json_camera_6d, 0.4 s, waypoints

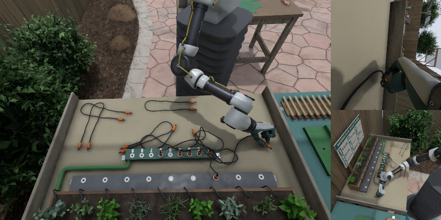R 444 147 756, 47 86 22, 80 -52 30, 2, tips 15 35 124, 16 60 126, 6 45 64, -10 41 57, -22 41 52. Base. Camera 758, -4 -56 -83
{"arm": {"position": [0.444, 0.147, 0.756], "rotation": [-0.372, -0.029, 0.928, 0.799, -0.518, 0.305], "gripper": 0.002, "thumb": [0.015, 0.035, 0.124], "index": [0.016, 0.060, 0.126], "middle": [0.006, 0.045, 0.064], "ring": [-0.010, 0.041, 0.057], "little": [-0.022, 0.041, 0.052]}, "base": [0.000, 0.000, 0.000]}

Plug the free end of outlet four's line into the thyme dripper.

{"arm": {"position": [0.433, 0.145, 0.727], "rotation": [-0.158, -0.242, 0.957, 0.926, -0.372, 0.058], "gripper": 0.000, "thumb": [0.016, 0.041, 0.122], "index": [0.017, 0.053, 0.123], "middle": [0.006, 0.044, 0.064], "ring": [-0.011, 0.043, 0.057], "little": [-0.022, 0.042, 0.052]}, "base": [0.000, 0.000, 0.000]}
